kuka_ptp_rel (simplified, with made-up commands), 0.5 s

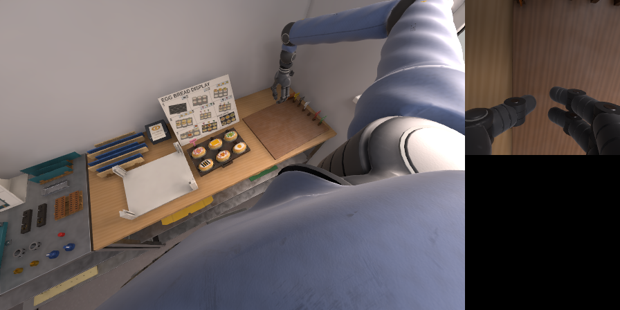R joints 94 67 -121 79 -68 8 -77, 684 -720 125, -8 1 -100, -100 0 8, 16, tips 0 -20 177, 15 19 178, -15 19 178. Torso joints 914. Base. Head -31 60. Camera 113 -45 863, 43 -25 -87, -51 -86 0

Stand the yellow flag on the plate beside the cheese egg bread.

PTP_REL {A1 -0.68, A2 -0.95, A3 -2.96, A4 -15.44, A5 0.82, A6 6.77, A7 -13.14}
GRIP(16.0)
SET_torso({t1 -1.6})
